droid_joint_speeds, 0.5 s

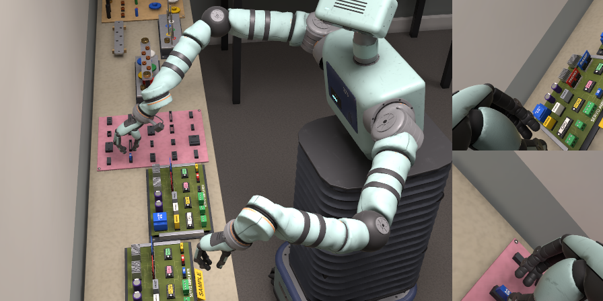R joints 103 46 -110 70 -121 51 -120, 695 -201 853, -1 1 -100, 98 -19 -1, 16, tips 12 25 104, 20 54 105, 6 54 105. L joints 63 66 -12 71 109 -102 14, 618 417 1024, 0 0 -100, -90 44 0, 10, tips 13 -28 105, 18 -51 105, 4 -51 106. Torso joints 192. Base. Camera 868 1273 2160, -23 -71 -67, -95 31 0

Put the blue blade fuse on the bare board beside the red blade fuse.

[-0.01, -0.01, 0.00, -0.01, -0.01, -0.01, 0.01, 0.80, 0.000, 0.000, 0.000, 0.000, 0.000, 0.000, 0.000, 0.000, 0.000, 0.00, 0.00, 0.00, 0.00, 0.00, 0.00, 0.00, 0.88, 0.000, 0.000, 0.000, 0.000, 0.000, 0.000, 0.000, 0.000, 0.000, 0.000, 0.000, 0.000, 0.000]
